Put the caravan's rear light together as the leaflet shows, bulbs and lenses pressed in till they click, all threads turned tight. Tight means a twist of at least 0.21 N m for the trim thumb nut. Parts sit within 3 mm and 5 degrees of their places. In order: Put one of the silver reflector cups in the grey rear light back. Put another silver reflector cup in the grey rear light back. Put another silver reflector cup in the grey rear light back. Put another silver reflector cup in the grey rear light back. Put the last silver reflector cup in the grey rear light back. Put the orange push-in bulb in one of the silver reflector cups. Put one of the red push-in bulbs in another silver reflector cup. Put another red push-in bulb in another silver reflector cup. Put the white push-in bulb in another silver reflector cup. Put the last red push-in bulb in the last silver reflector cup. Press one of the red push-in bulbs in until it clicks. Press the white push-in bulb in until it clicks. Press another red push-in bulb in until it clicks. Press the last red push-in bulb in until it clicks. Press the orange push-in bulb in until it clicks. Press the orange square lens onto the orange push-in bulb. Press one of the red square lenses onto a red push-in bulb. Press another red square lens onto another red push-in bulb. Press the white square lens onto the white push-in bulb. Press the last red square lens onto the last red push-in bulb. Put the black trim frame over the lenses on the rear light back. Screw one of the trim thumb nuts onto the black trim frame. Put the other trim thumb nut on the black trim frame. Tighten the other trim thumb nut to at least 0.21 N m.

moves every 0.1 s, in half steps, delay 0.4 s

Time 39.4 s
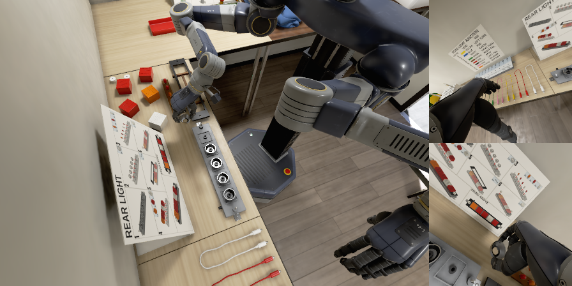C560 R480670375499600500408499461022t515521624i516572625m507544563r490542556l478542551e476623461 L582623265500600500579500561096t515512623i521394624m504394625r487393622l472396602e549584325

R518546496e507522491
R506528500
R503510501
hold
hold
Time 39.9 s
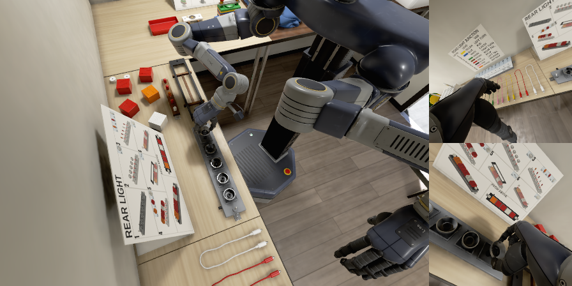C560 R497681369500600500406500465023t515521624i516572625m506545562r489543556l478542551e476631441 L582623265500600500579500561096t515512623i521394624m504394625r487393622l472396602e549584325

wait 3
R501500502
R499500503
Rt503514498i501486497r500501500
hold
hold
R503504501
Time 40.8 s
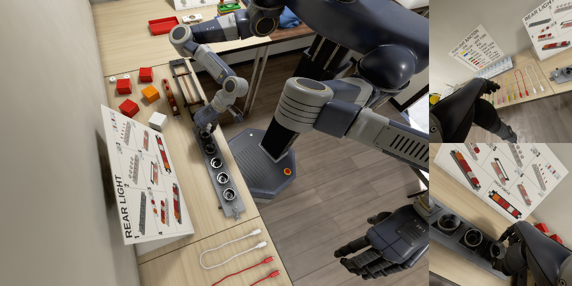C560 R498684369500600500406500465023t515521624i516572625m506545562r489543556l478542551e476633441 L582623265500600500579500561096t515512623i521394624m504394625r487393622l472396602e549584325

R503512501
R500514500
R500512500t500514497
hold
hold
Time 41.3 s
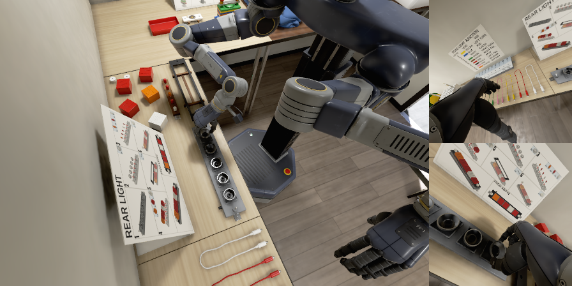C560 R498685369500600500406500465023t517520624i515572625m506545562r490543556l478542551e476633442 L582623265500600500579500561096t515512623i521394624m504394625r487393622l472396602e549584325

hold
R501506502
R501510502t501511498i501489498
R503508501t500504499i500496499
R503504501t500499500i500501500
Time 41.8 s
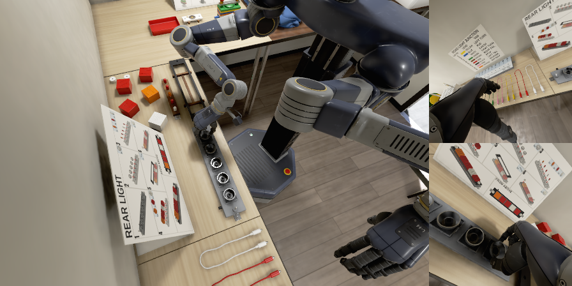C560 R498688369500600500406501465023t516521624i515572625m506545562r490543556l478542551e477634442 L582623265500600500579500561096t515512623i521394624m504394625r487393622l472396602e549584325

Rt500498500i500502500
R501500502t500497500i500503500
R501500502t500496500i500504500
R501496502t500493500i500507500m500499505r500498503l501499504
R501478502i500506500m500498507r500499503l500499503
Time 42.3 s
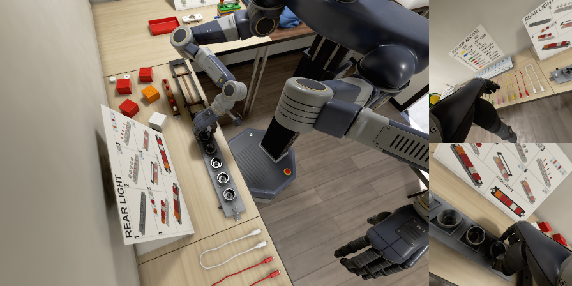C560 R498689369500600500406500465024t516519624i515573625m506545562r490543556l478542551e477635442 L582623265500600500579500561096t515512623i521394624m504394625r487393622l472396602e549584325

R496460508m500499508r500498506l501498506e492478503
R478456532m500500506r500499504l500499503e489468540
R458462558t500506500i500496500m500500505r500499506l501499505e495466585
R447472577t500513500i500488500e506466615
R441484583i500488500e521466627
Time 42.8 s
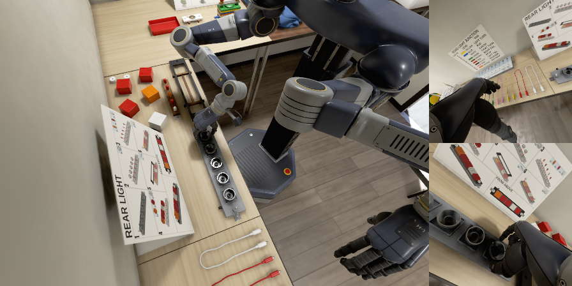C560 R498688369500600500406500465035t515512624i515581625m506544567r490542559l478541553e477635442 L582623265500600500579500561096t515512623i521394624m504394625r487393622l472396602e549584325

R439492584t500511500i500489500e534464628
R439496582t500502499i500497499e547464621
R439498582t500507498i501492498m500500498r500500498l500500498e559466613
R439498584t499500500i500499500m500501500r500499500l501500500e567466601
R437500585t500503500i500496500m500500499r500499500l501500500e570466587
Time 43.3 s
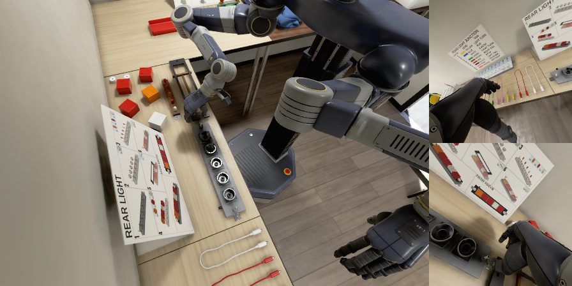C560 R486679385500600500406500465021t515522625i515572625m507543574r490541566l479539560e478626465 L582623265500600500579500561096t515512623i521394624m504394625r487393622l472396602e549584324

R439502584t501507499i501493499m500500497r500500498l500501498e570466574
R444504578t500499500i500501500m500500501r500500501l500500501e561468556
R449508570t500504499i500497499m500500501r500501500l500500501e549472540
R462512552t499497501i499504501m500500502r500500502e536488527
R475514535e519498512
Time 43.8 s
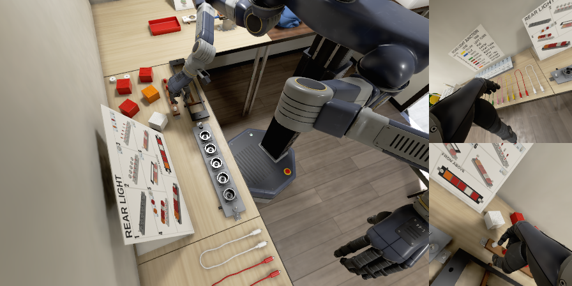C560 R469679407501600500406501465012t515527624i516565625m507544573r490540565l479539559e495616495 L582623265500600500579500561096t515512623i521394624m504394625r487393622l472396602e549584324

R487510517e509502507
R496504508e503502503
hold
hold
hold
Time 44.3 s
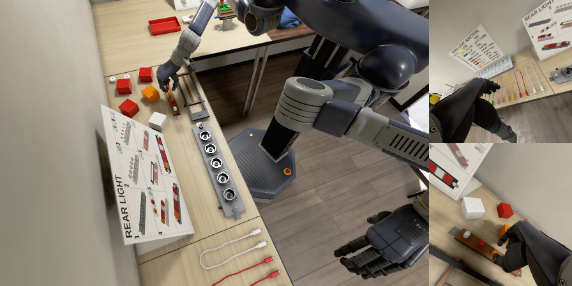C560 R456682424501600500406501465009t515529624i515564625m507543574r490540566l479539559e507610506 L582623265500600500579500561096t515512623i521394624m504394625r487393622l472396602e549584325

hold
hold
R503498497
hold
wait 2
R503510501
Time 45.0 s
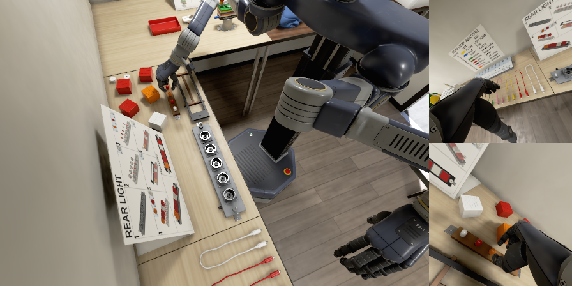C560 R456682425500600500406501465010t515529624i515565625m507543574r490540566l479539560e508610506 L582623265500600500579500561096t515512623i521394624m504394625r487393622l472396602e549584325

R504522500
R502526499
R502524499t500504500i500497500e497516497
R503516501t500505500e500512500
R503506501i500496500e500506500
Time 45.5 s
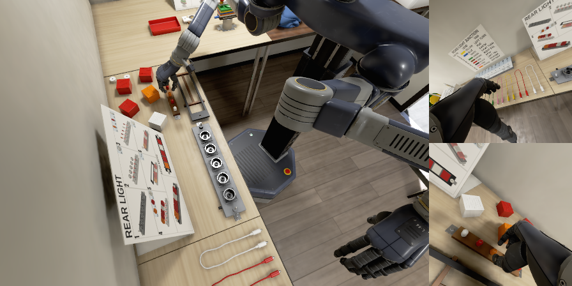C560 R456684425501600500406501465010t515529624i515565625m507543574r490540566l479539560e507611506 L582623265500600500579500561096t515512623i521394624m504394625r487393622l472396602e549584325

Rt500504500i500496500e497500499
Rt500503500i500496500
Rt500501500i500498500
R502494499t501504499i501496499r500500499
R502476499t501508497i502492497m500500497r500500497l500500498
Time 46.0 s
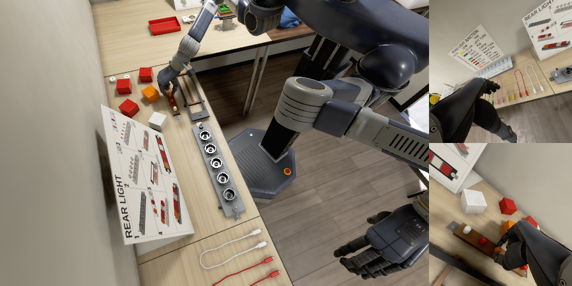C560 R456689425501600500406501465005t515533624i515562625m507543574r490540566l479539560e507616506 L582623265500600500579500561096t515512623i521394624m504394625r487393622l472396602e549584325

R503452497t501512496i502488496l501500497
R513430483m500500497r500500497e488454496
R524418461t501512496i501488496m500500497r500500497l501501497e475452484 Le500500500
R537430437m500500497r500500497e454468468
R547450419t501513496i502488496m500500497r500500497l500500498e433484446 Le500500500
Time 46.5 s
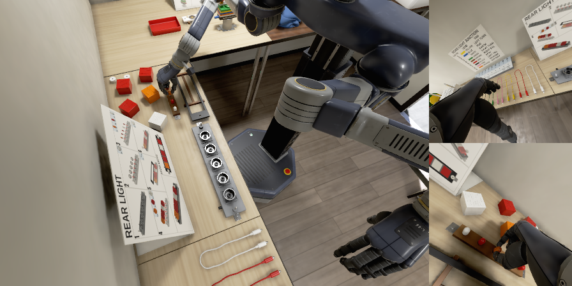C560 R456685424500600500406501465001t515535624i516559625m507543572r490540564l479539558e507614506 L582623265500600500579500561096t515512623i521394624m504394625r487393622l472396602e549584325

R552468409500500500500m500500497r500501497l500500498e419498423
R555482405m500500497l500500498e414504410
R558494404i502487495m500500497r500501498l500501498e416512394
R556496403e424512375
R556500403m500501498r500501498l500501499e436516368
